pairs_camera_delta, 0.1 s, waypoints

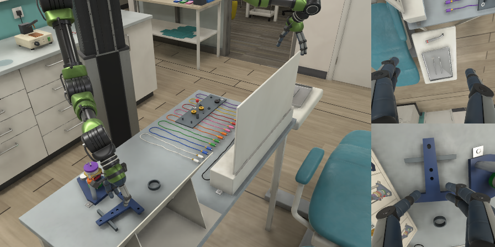R -232 262 1140, 3 83 56, -71 -38 59, 49, tips 0 -34 145, 12 32 146, -12 32 146. L 523 -377 1614, 2 83 56, -63 -42 65, 126, tips 0 75 145, 12 -74 147, -12 -74 147. Base. Camera 909, -3 -83 -55

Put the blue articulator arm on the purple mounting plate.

R: position x=+1 y=+16 z=+11 rotation rx=-0.5 ry=+0.7 rz=+0.3 grip=-1 thumb thumb_x=+0 thumb_y=+0 thumb_z=+0 index index_x=+0 index_y=+0 index_z=+0 middle middle_x=+0 middle_y=+0 middle_z=+0 | L: position x=-1 y=+0 z=+0 | base forward=-1 left=+0 turn_left=+0.0
